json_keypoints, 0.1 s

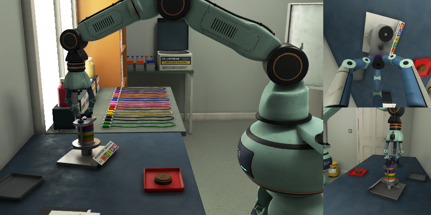R 639 -143 178, 0 -1 -100, -83 55 0, 22, tips 0 -17 146, 19 11 146, -16 10 146. Base. Camera 416 1029 516, -5 -96 -26, -100 5 0
{"arm": {"points": [639.4, -142.3, 298.1, 657.0, -155.0, 178.1, 621.6, -131.5, 178.0], "thumb": [0.0, -17.0, 146.0], "index": [18.7, 10.8, 145.8], "middle": [-16.3, 10.1, 145.9]}, "base": [0.0, 0.0, 0.000]}

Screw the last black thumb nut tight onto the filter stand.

{"arm": {"points": [639.4, -142.3, 294.6, 650.6, -151.1, 174.6, 627.9, -135.5, 174.5], "thumb": [0.0, -5.7, 140.9], "index": [3.5, 1.8, 138.5], "middle": [-0.6, 2.6, 137.9]}, "base": [-0.1, 0.0, 0.000]}
